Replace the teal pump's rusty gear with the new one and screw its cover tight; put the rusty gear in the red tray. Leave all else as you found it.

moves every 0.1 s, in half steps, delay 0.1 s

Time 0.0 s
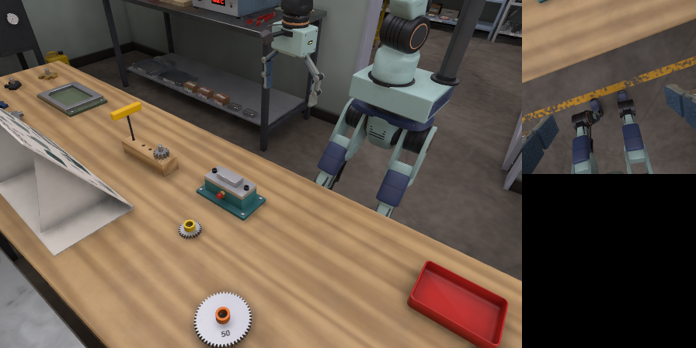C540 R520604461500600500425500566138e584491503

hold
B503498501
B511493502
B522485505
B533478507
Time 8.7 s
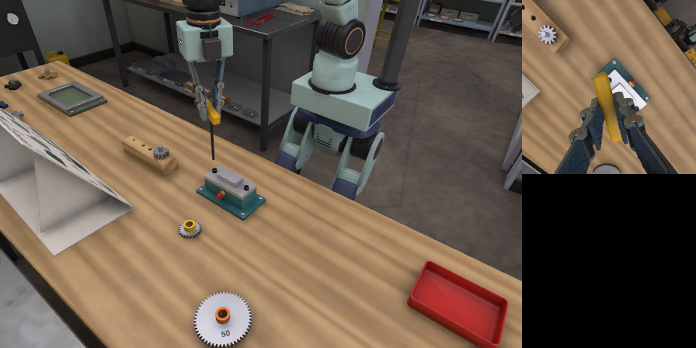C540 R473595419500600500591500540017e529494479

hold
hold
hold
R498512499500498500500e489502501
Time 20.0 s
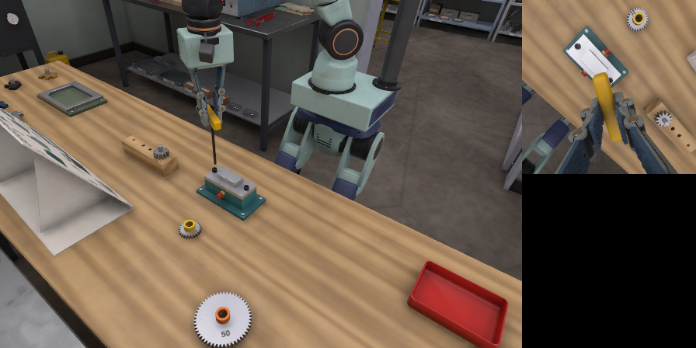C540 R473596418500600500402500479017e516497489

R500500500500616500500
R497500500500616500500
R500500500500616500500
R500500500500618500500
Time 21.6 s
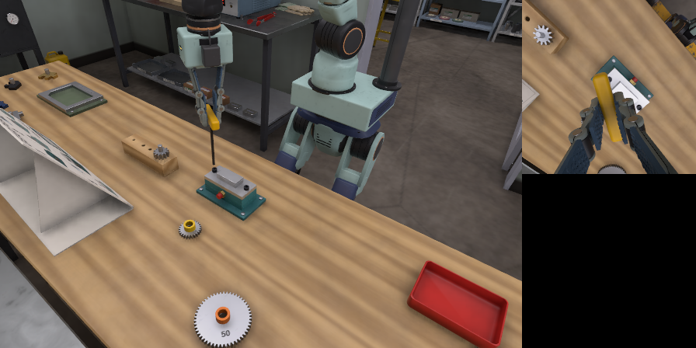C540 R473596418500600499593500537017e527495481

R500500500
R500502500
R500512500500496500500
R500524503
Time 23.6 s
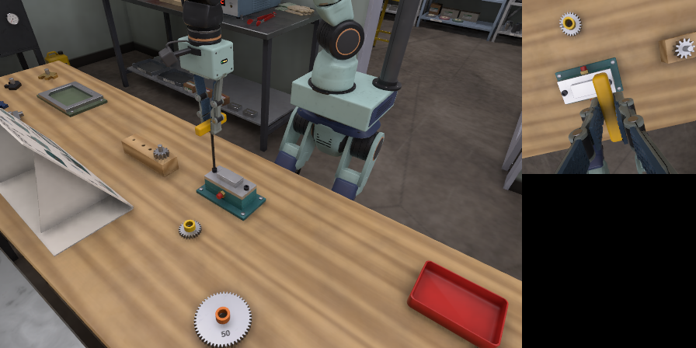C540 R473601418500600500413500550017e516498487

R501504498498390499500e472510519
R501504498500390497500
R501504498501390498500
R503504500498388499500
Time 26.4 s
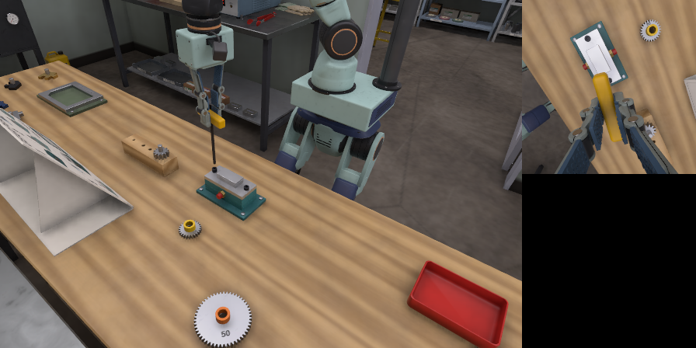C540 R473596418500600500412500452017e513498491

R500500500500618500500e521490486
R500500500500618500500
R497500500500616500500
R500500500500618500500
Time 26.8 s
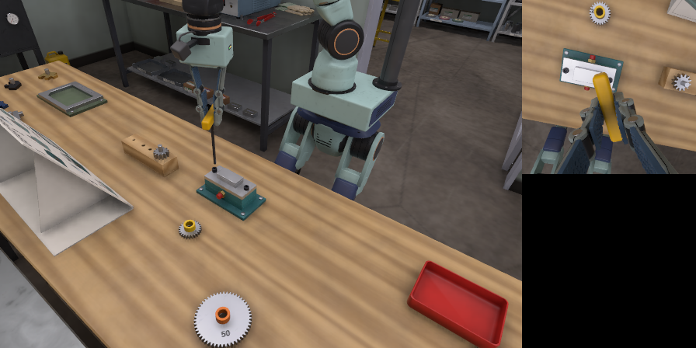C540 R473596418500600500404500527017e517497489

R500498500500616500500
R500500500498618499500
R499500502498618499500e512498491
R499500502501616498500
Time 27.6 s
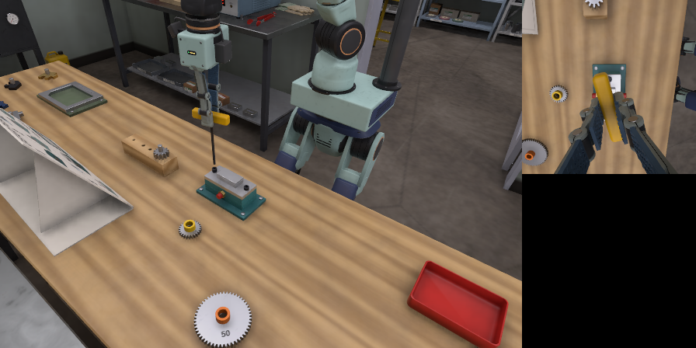C540 R473596418500600500557500582017e525495482

R499500502500582500500
R500500500500544500500
R500500500500520500500
hold
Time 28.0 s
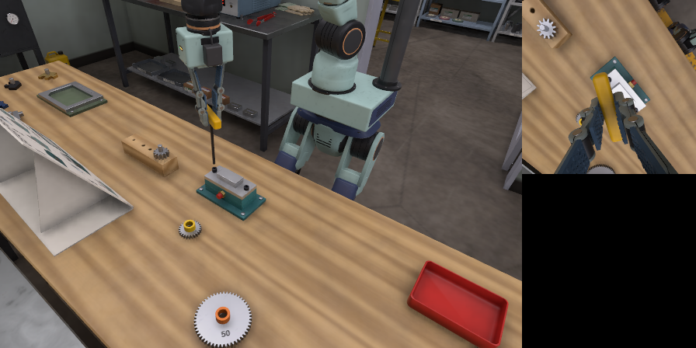C540 R473596418500600500590500544017e526495481

hold
hold
R502512501e492500504
R500522503
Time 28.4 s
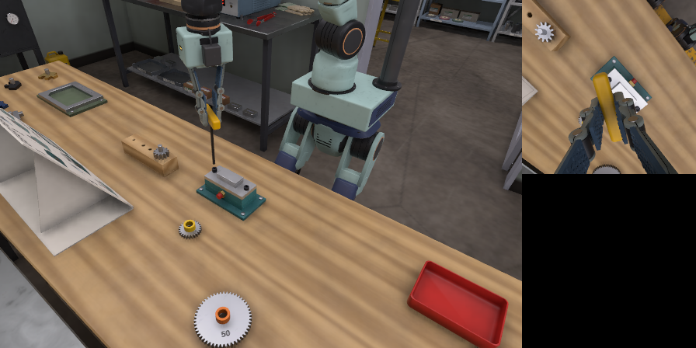C540 R473596418500600500591500543017e526495481

R500524503
R500520500500496500500
R500512500499474502500
R500504500500446500500
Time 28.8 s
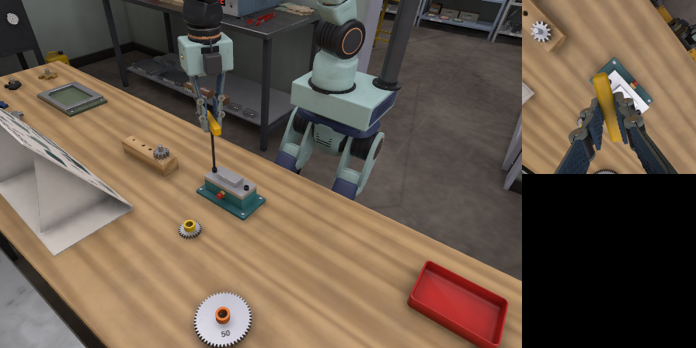C540 R473601418500600500589500546017e524495481

R500502497500416500500
R500502497500392500500
R500502497500382500500
R501502498500380500500e480506515
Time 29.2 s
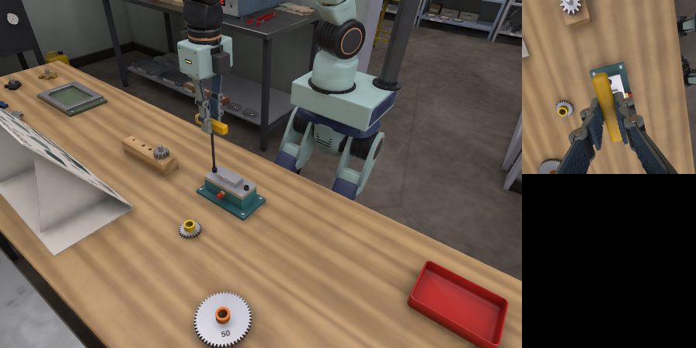C540 R473601418500600500551500586017e522496482

R501502498500380500500
R501502498498382499500
R501502498498382499500
R501502498500380500500
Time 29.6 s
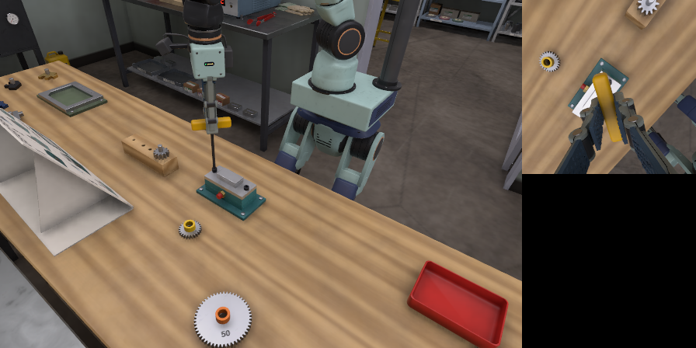C540 R473600418499600500454500589017e518497485

R501502498500382500500e475508519
R503502500500382500500
R503502500498382499500
R503502500500382497500
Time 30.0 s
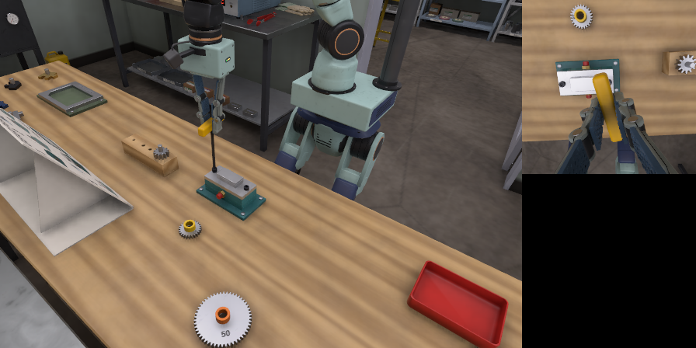C540 R473600418499600500405499531017e515498488

R501502498501380498500e466516521
R503502500500382500500
R502502501498382499500
R500502500500382497500
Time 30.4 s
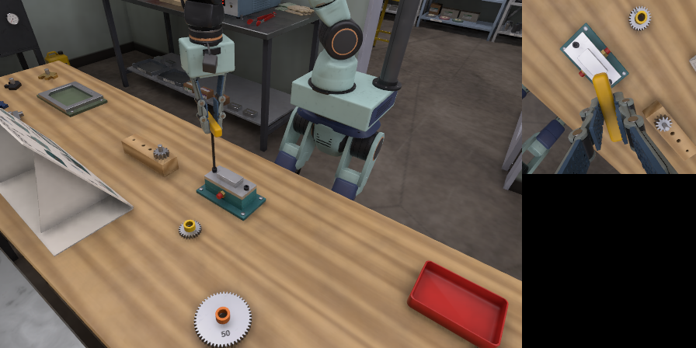C540 R473600418499600500423499437017e508501494

R500502500500380497500e457528525
R503504500498382499500
R502504501498382499500
R501504498498382499500e453536524
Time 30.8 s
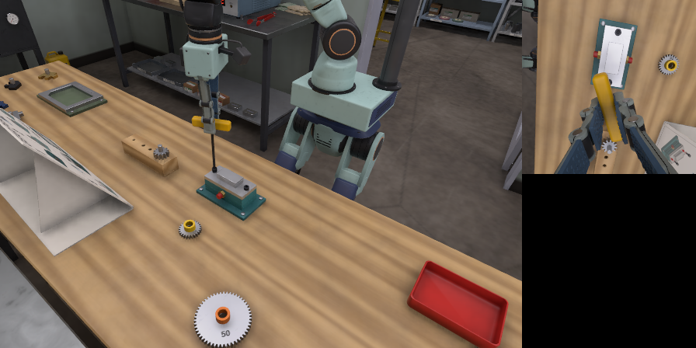C540 R473600418499600500502500400017e500507499

R500504500500382497500
R500504500500386497500
R501504498498404499500
R501502498498430499500
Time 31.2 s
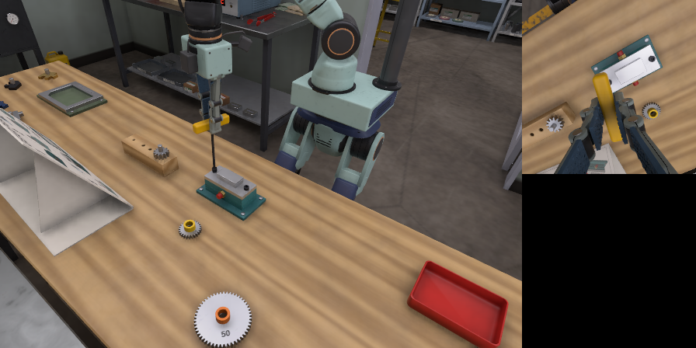C540 R473600418499600500571501429017e493512502

R501494498
R501486498498502499500
R501480498498540499500e513486500
R500484500498572499500e523476493
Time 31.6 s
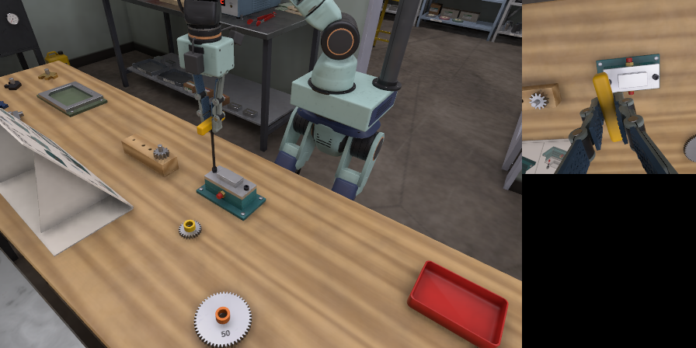C540 R473598418500600500586500448017e492514503

R499490502501598498500e536468487
R502490501501610498500e542464482
R501490498500614500500e543464481
R500492500502618501500e542466479
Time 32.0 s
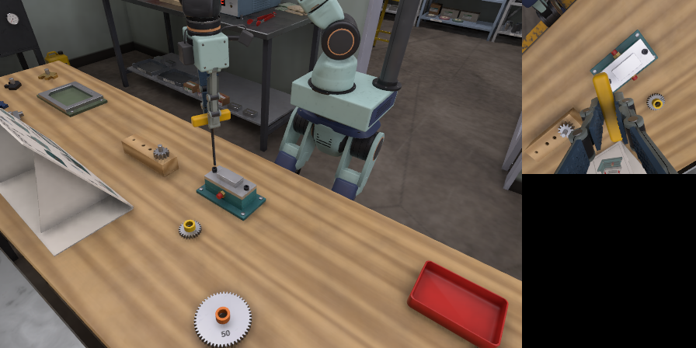C540 R473596418501600500527499404017e500506500

R500496500500618500500
R500498500500618500500
R500500500500618500500
R498500499500616500500
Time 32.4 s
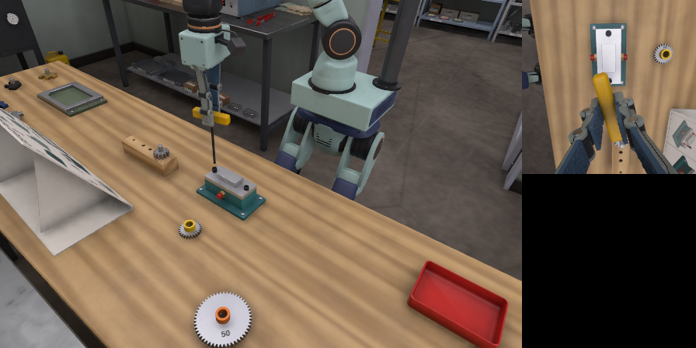C540 R473595418500600500451500413017e507502496

R500498500501616498500
R500498500501618498500e524490483
R498500499500618500500
R500500500500616500500
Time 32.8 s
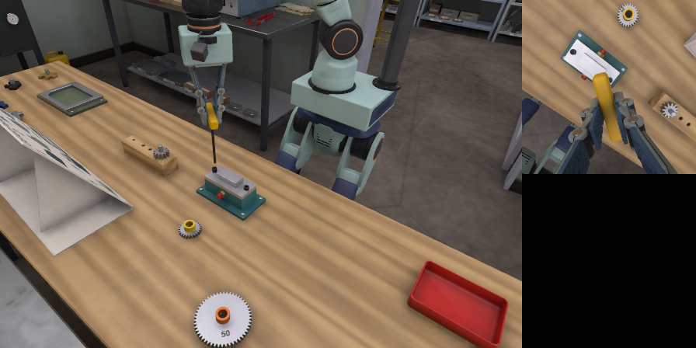C540 R473595418500600500400500495017e514498490

R500498500500616500500
R500500500500616500500
R499500502500618500500e513496490
R499500502500618500500
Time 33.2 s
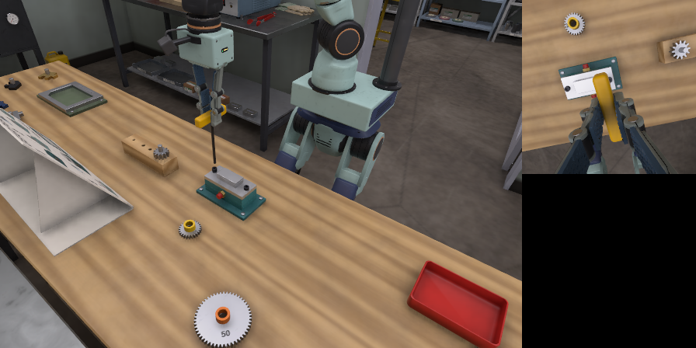C540 R473595418500600500432500573017e519496487

R499500502498618499500
R501498498498618499500
R500498500500618500500
R500500500500618500500
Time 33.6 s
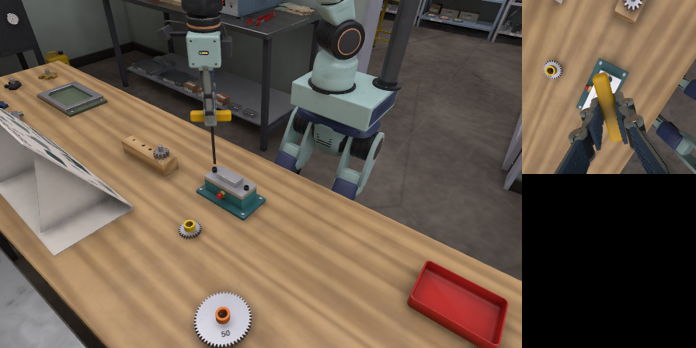C540 R473595418500600500515500599017e523495484

R500500500500616500500
R500500500500612500500
R500500500500582500500e502500497
R500500500500544500500
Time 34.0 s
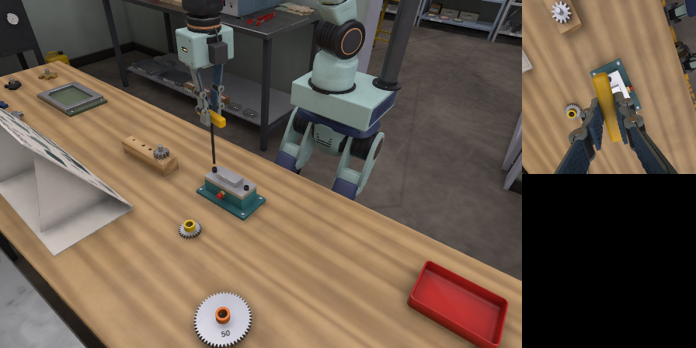C540 R473595418500600500584500555017e525495482

R499500502500520500500
hold
hold
R500498500500500500500
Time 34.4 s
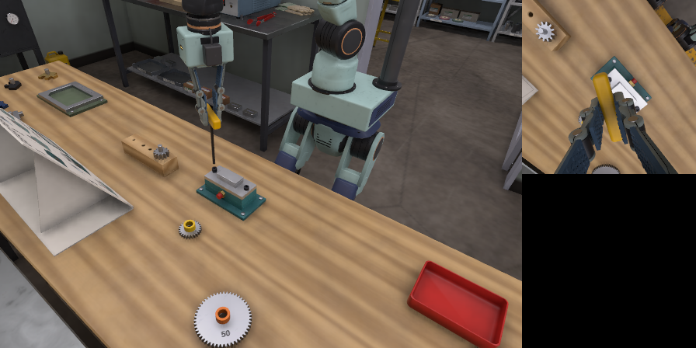C540 R473595418500600500590500543017e525495482

R500500500
R499512502
R499524504
R500524503
R502518501500494500500
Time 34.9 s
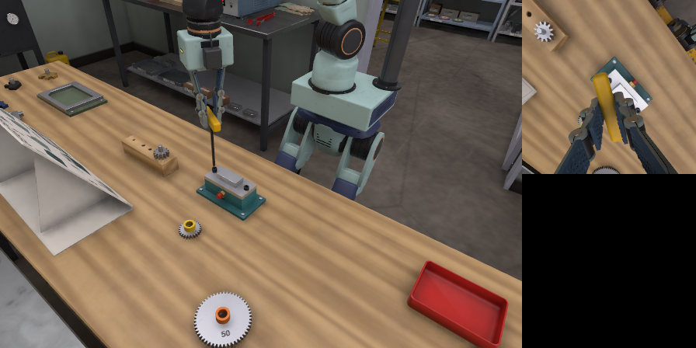C540 R473599418500600500590500543017e524495481

R500510500500474500500
R498504499500448500500
R498502499500422500500
R498502499500400500500
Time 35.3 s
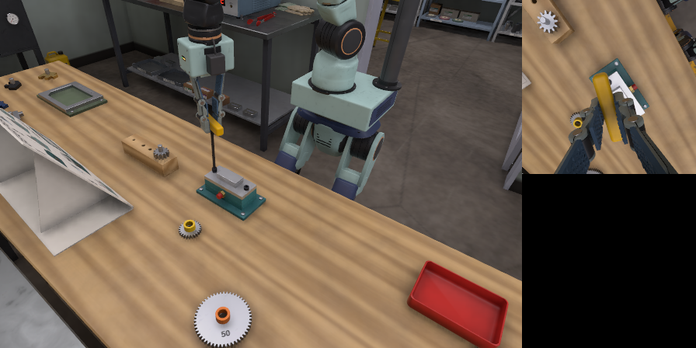C540 R473600418500600500575500567017e522496482

R500502497500392500500
R500502497500392500500
R501502498500390500500e479506517
R501502498498388499500
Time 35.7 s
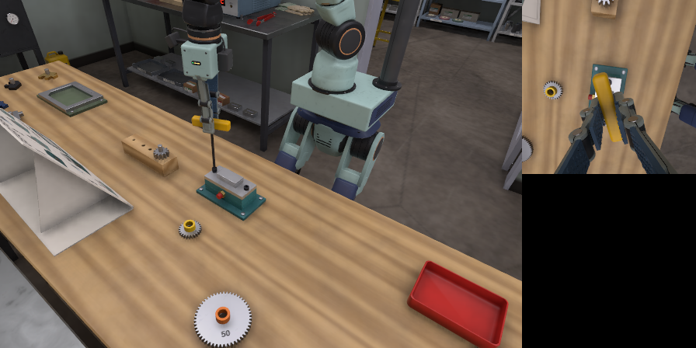C540 R473600418500600500514500599017e520496483

R500502500498388499500
R501502498498392499500
R503502500500390500500
R503502500500392500500
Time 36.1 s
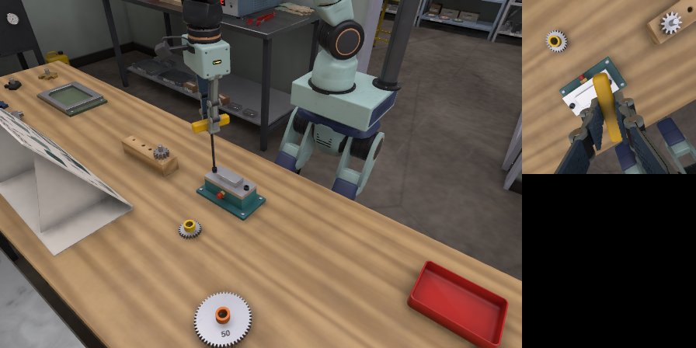C540 R473600418500600500428500570017e516498487

R503502500500392500500e472510519
R500502500501390498500
R500502500500388497500
R502502501500392497500
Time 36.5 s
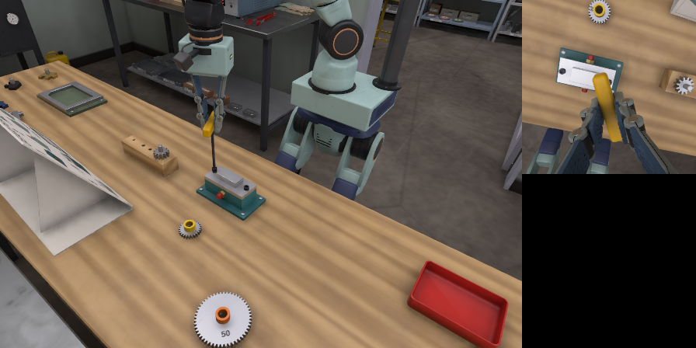C540 R473600418499600500400499494017e510500491

R502502501500392500500
R502502501500392500500e466520524
R502502501500390500500
R500502500500390497500
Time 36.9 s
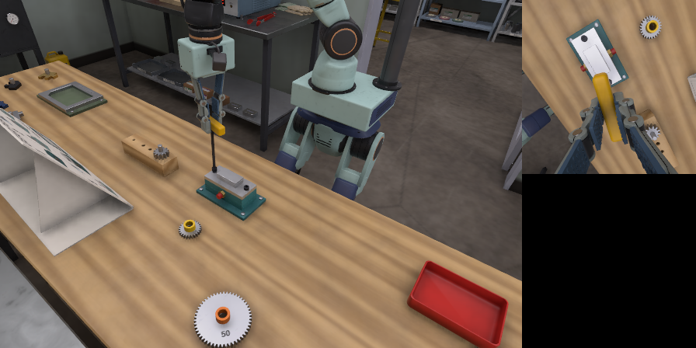C540 R473600418499600500437499422017e504503496

R500502500500392497500
R500502500500390500500
R502502501498392499500e459534523
R502502501498390499500
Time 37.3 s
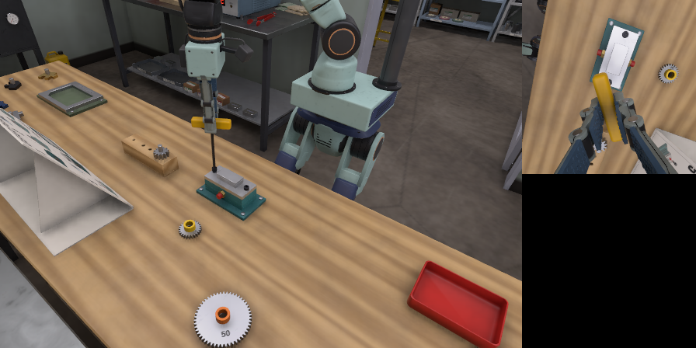C540 R473600418499600500515500401017e496509500

R500502500500390497500
R500502500500394500500
R500502500500410500500
R500502500498436499500e473530509
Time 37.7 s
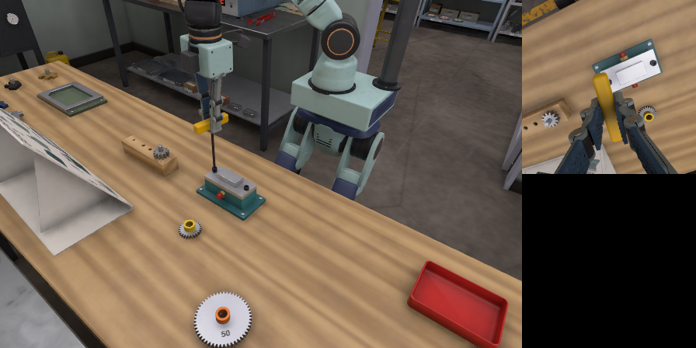C540 R473600418499600500582501442017e489516504

R500494500
R500486500500504497500
R501480498501542498500
R501484498500572500500
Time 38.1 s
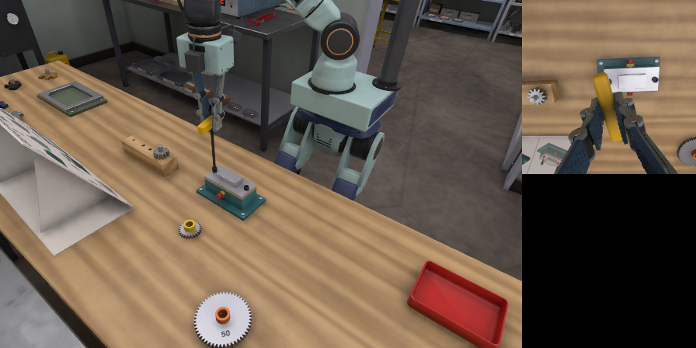C540 R473599418500600499590500457017e488518505

R500488500500596500500
R500492500500610500500
R500492500500616500500e539464482
R500492500500616500500
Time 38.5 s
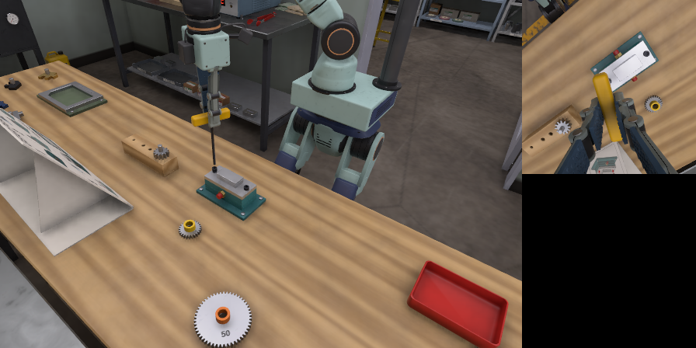C540 R473596418500600500533500406017e498508501

R499496502500614500500
R501498498501616498500
R501498498501618498500
R498498499500610500500e530482481
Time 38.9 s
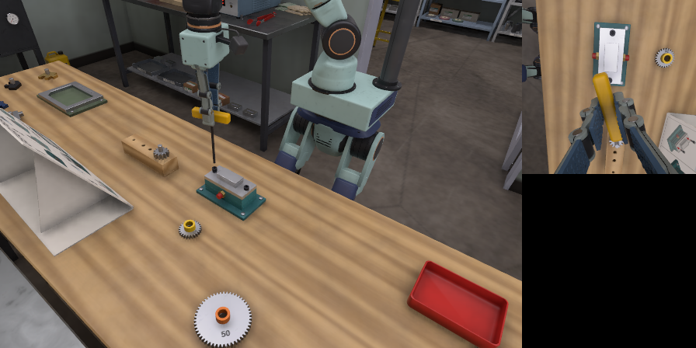C540 R473595418500600500458500409017e505503497

R500500500500578500500
R499500502500544500500
R499500502500520500500
hold
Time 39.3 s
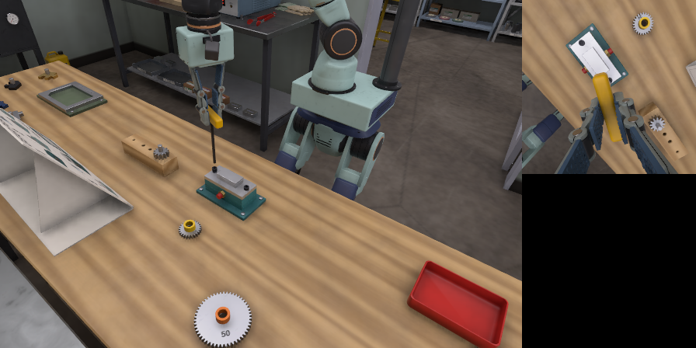C540 R473595418500600500413500451017e510500494

hold
hold
R501500498500546500500
R500502497500592500500
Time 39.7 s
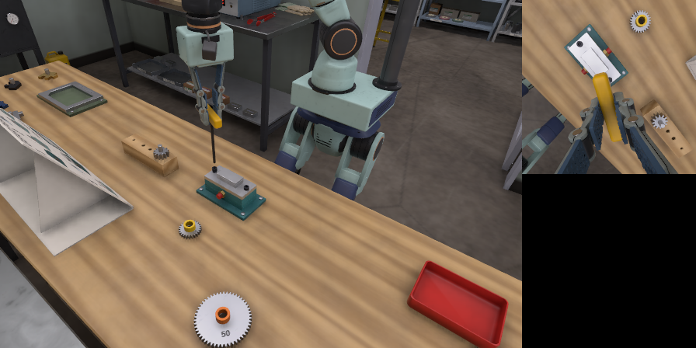C540 R473595418500600500406500465017e511499493

R498502499500604500500
R497502500500606500500e517494485
R500502500500608500500
R498502499500606500500
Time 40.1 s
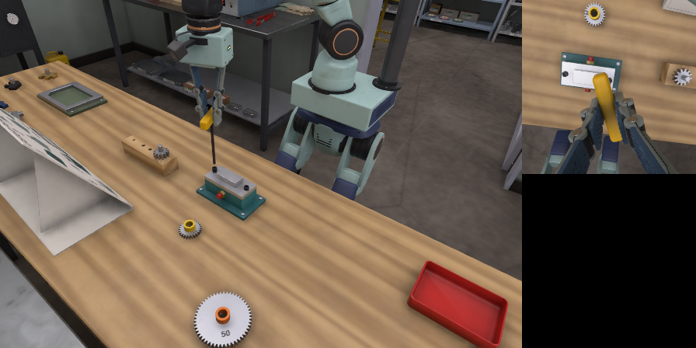C540 R473596418500600500410500543017e515497490

R498502499500608500500
R498502499500608500500
R500502500498608499500
R500502500498600499500
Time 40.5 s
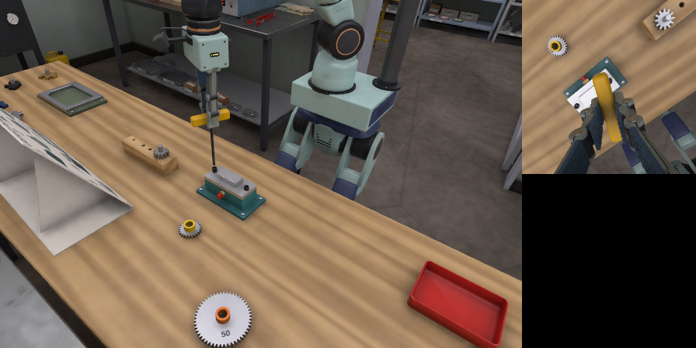C540 R473596418500600500460500592017e518497486

R499508502500562500500
R500512500500522500500
R500516500e487504500
R500516500500496500500
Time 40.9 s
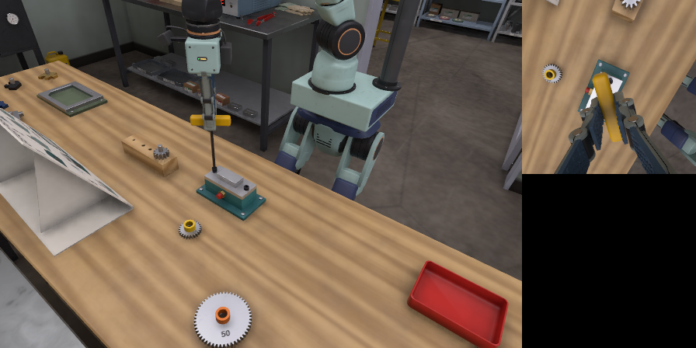C540 R473598418500600499497501600017e520496484

R500512500500474500500
R500512500500446500500
R500512500500418500500
R499512502500396500500
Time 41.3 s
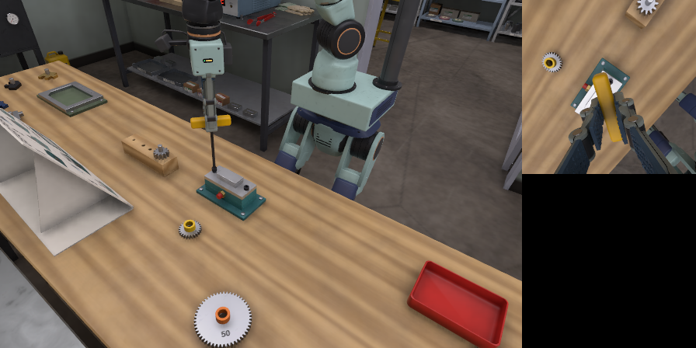C540 R473599418500600499470501595017e518497485

R500512500502386501500e475512516
R500512500502386501500
R497512500500386500500
R497512500500384500500
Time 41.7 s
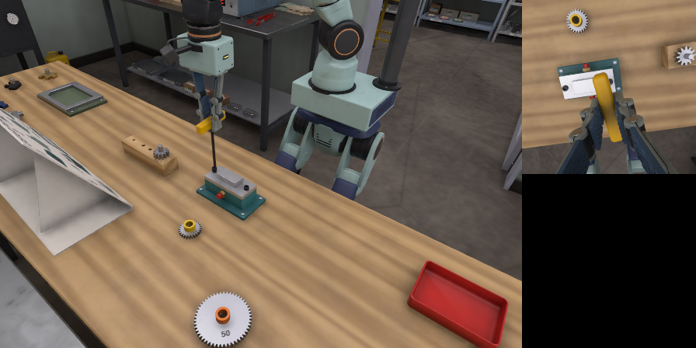C540 R473599418500600500405500531017e513499489

R500512500499384502500
R500512500499384502500e470514522
R500512500499386502500e463520524
R497512500499384502500
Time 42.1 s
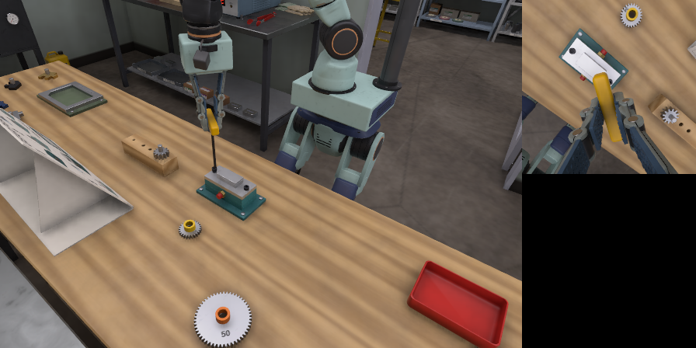C540 R473599418500600500414500449017e507502494

R497512500499384502500
R498512499499384502500
R498512499500386500500e459530523
R497512500500382500500e455534525
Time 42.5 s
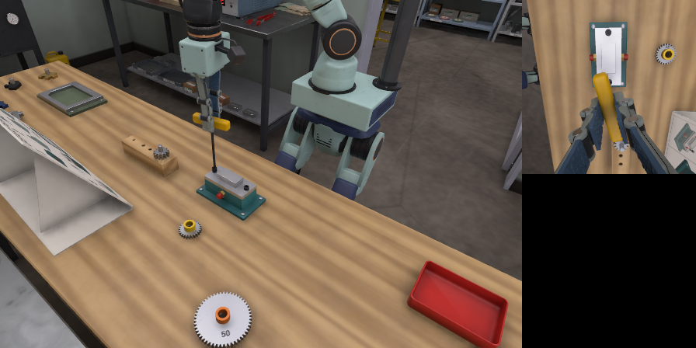C540 R473599418500600501483501401017e499507498

R497512500497384500500e457536525
R497512500497390500500e460536525
R498512499497406500500
R498512499498428499500
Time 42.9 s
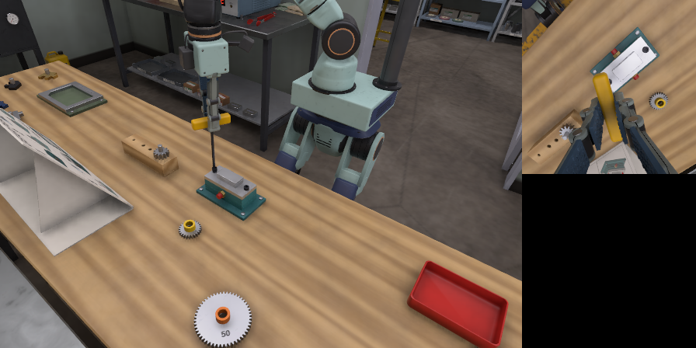C540 R473599418500600500558501419017e492514502

R498512499498460499500
hold
hold
R498502499498504499500
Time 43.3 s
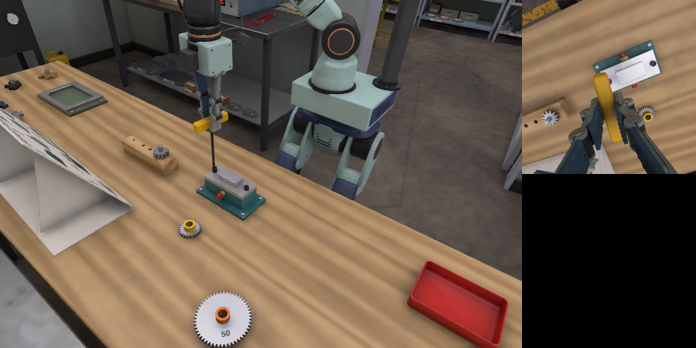C540 R473599418500600501571501430017e490515502

R500494497498512499500
R502484497497526500500
R507476498499544502500
R512478494500572500500
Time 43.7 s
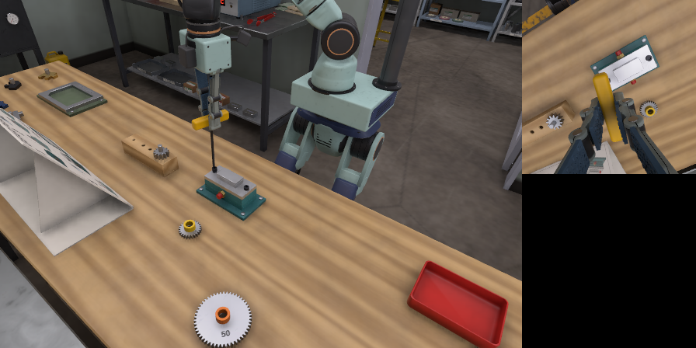C540 R473596418500600499556500417017e493512503

R514484488501598498500
R516490487501608498500e540468475
R517492488500612500500e540470475
R517494491500612500500
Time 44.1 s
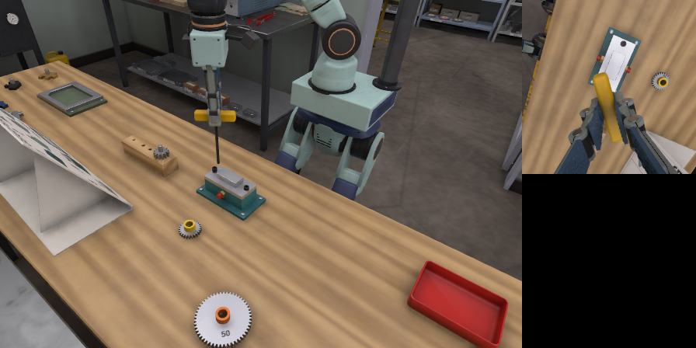C540 R476594415500600500490500400017e500506498

R516494490500612500500
R516496490501612498500
R514496488500612500500
R517498488500612500500e533484480
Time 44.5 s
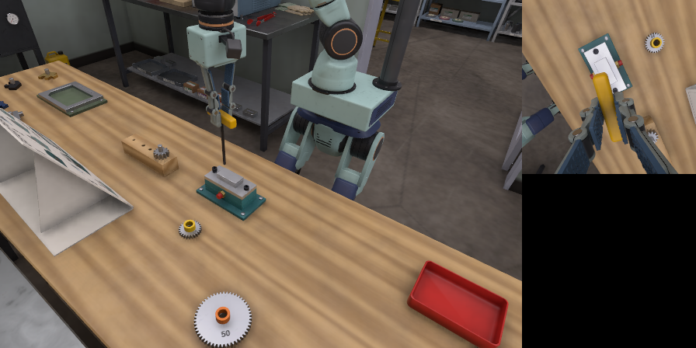C540 R480593413500600500413500450017e512499491

R519498489500612500500e528488481
R516498490498612499500
R516498490498612499500
R517500488501612498500
